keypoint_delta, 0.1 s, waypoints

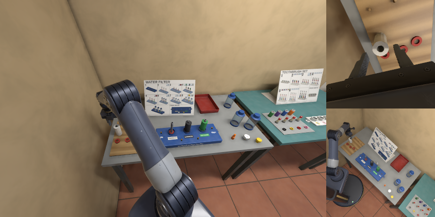R -324 616 532, 0 100 0, 99 0 11, 58. Base. Camera 731, 0 67 74, 100 0 0

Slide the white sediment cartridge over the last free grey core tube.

R501499500498500501498501501 B500499500
